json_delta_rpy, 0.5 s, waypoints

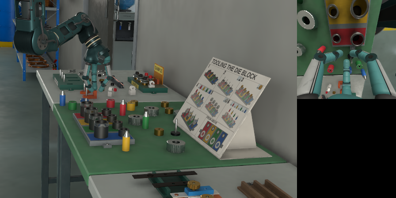R 334 155 916, -1 0 -100, -85 53 0, 22, tips 0 -20 152, 16 9 152, -16 9 152. Base. Camera -26 -1562 1296, 31 92 -23, 95 -30 6

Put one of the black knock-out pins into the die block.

{"arm": {"position": {"x": -22.7, "y": 69.8, "z": -24.4}, "rotation": {"roll": 0.0, "pitch": -0.1, "yaw": 22.7}, "thumb": {"thumb_x": 0.0, "thumb_y": 0.5, "thumb_z": -0.4}, "index": {"index_x": 0.1, "index_y": 0.6, "index_z": 0.1}, "middle": {"middle_x": -0.1, "middle_y": 0.6, "middle_z": 0.1}}}
